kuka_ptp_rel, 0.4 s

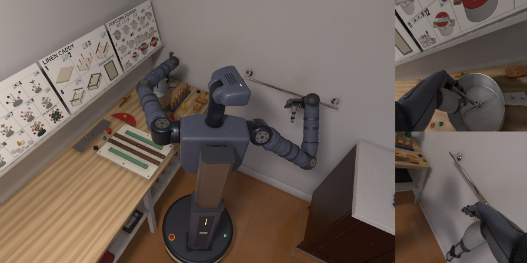R joints -21 56 65 124 77 -101 2, 331 -499 1119, 0 0 -100, 100 0 0, 96, tips 15 -12 123, 21 106 124, 4 106 125, -13 107 122, -28 104 102. L joints 89 23 -90 56 49 -101 121, 708 303 1052, 19 6 -98, -3 -100 -7, 0, tips 17 -37 124, 20 -54 126, 6 -45 62, -10 -43 56, -22 -42 51. Torso joints 747. Base. Camera -671 157 2090, 66 -8 -75, -5 -100 7

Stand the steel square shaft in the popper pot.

R: PTP_REL {A1 0.00, A2 0.02, A3 -0.03, A4 0.03, A5 -0.01, A6 0.00, A7 0.05}
L: PTP_REL {A1 -3.20, A2 -0.12, A3 0.04, A4 -4.27, A5 -1.45, A6 3.76, A7 0.02}
L: SET_thumb({thumb_x 1.4, thumb_y 0.1, thumb_z 0.7})
L: SET_index({index_x -0.4, index_y 1.3, index_z -0.6})
